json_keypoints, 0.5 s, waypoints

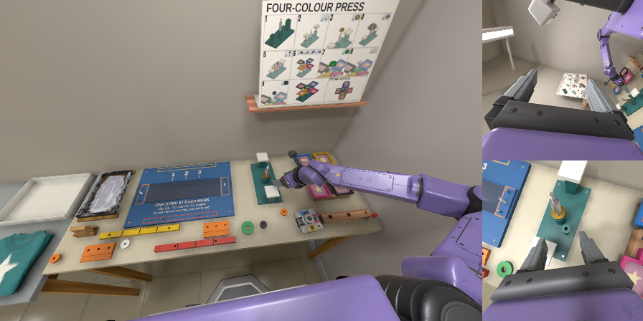R 505 -247 945, 50 25 -83, 46 -89 0, 62. L 215 253 1434, 14 -97 20, 0 -20 -98, 94. Base. Head -8 49. Camera 127 -11 1539, 65 -10 -75, -15 -99 0
{"right": {"points": [445.4, -278.1, 1044.2, 485.9, -210.9, 944.4, 524.0, -284.1, 944.7]}, "left": {"points": [197.8, 369.1, 1409.7, 214.5, 241.2, 1377.8, 214.9, 264.2, 1489.4]}, "base": [0.0, 0.0, 0.000], "head": [-0.146, 0.854]}

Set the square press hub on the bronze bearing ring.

{"right": {"points": [291.7, -364.6, 1006.8, 329.8, -300.6, 904.0, 365.8, -374.8, 904.2]}, "left": {"points": [197.6, 368.9, 1409.8, 214.4, 241.0, 1377.9, 214.8, 264.0, 1489.5]}}
